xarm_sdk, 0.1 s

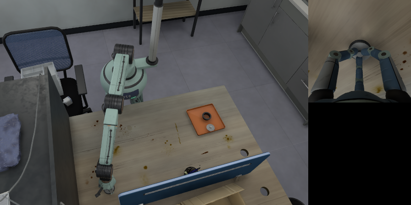R 653 -251 773, 6 -2 -100, -96 -28 -5, 11, tips 0 -13 146, 11 6 142, -14 6 143. Base. Camera 1092 -195 2262, -53 21 -82, 28 96 6
arm.set_servo_cartesian([652.6, -250.7, 772.9, -177.0, -2.2, -73.9])
arm.set_gripper_position(67)
arm.move_thumb(0.0, -13.1, 145.8)
arm.move_index(11.0, 6.2, 142.4)
arm.move_middle(-13.5, 6.4, 143.0)
base.move(0.0, 0.0, 0.0)

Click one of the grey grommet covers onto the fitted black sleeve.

arm.set_servo_cartesian([650.5, -251.3, 742.4, -177.6, -1.5, -74.0])
arm.set_gripper_position(2)
arm.move_thumb(0.0, -3.9, 141.9)
arm.move_index(0.7, 0.9, 139.8)
arm.move_middle(-0.5, 0.8, 139.7)
